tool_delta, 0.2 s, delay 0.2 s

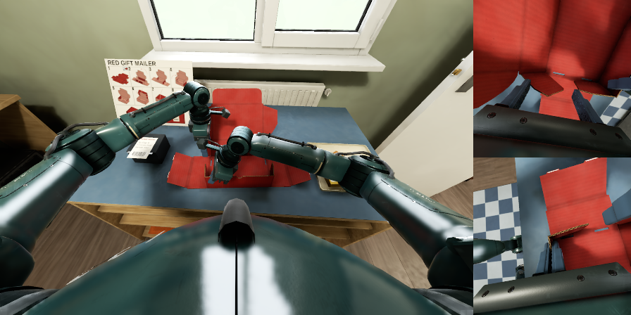R -87 474 299, -47 88 -2, -2 1 100, 3. L -119 445 437, 0 100 -3, 2 -3 -100, 82. Base. Head 0 50. Camera 533, 0 76 64, 100 0 0

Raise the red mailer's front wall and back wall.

R497505503498500501497 L500547513501500500498 B500500500 E499500
